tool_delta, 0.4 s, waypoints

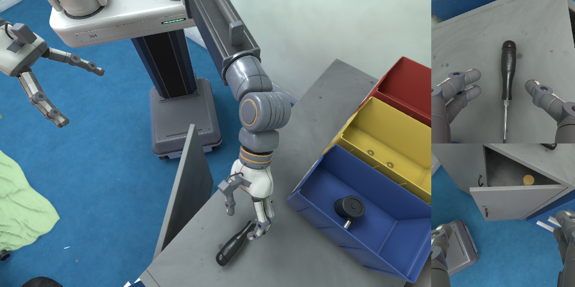R -318 346 280, 51 83 -23, -23 -12 -96, 126, tips 0 -75 146, 12 74 147, -12 74 147. L 26 483 29, -14 74 -65, -66 42 62, 56, tips 0 37 146, 12 -36 147, -12 -36 147. Camera 1472, -6 91 40, 100 7 0

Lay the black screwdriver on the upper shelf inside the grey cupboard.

R500500500 L521495541501500501501t500499500i500500499m500500499
